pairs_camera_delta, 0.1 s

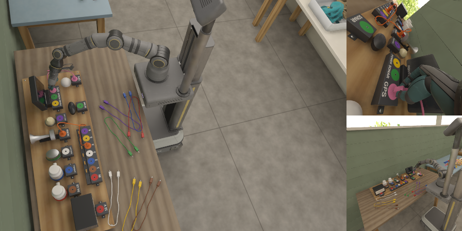R -695 -159 1658, -39 44 81, -19 82 -54, 2, tips 11 28 104, 13 49 106, 5 37 52. Base. Camera 1556, 17 -46 -87

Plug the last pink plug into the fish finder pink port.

position x=+1 y=+5 z=+9 rotation rx=+0.6 ry=+0.4 rz=-0.1 grip=-2 thumb thumb_x=+5 thumb_y=+30 thumb_z=-15 index index_x=+6 index_y=-31 index_z=-18 middle middle_x=+0 middle_y=+0 middle_z=+1 | base forward=+0 left=+0 turn_left=+0.0
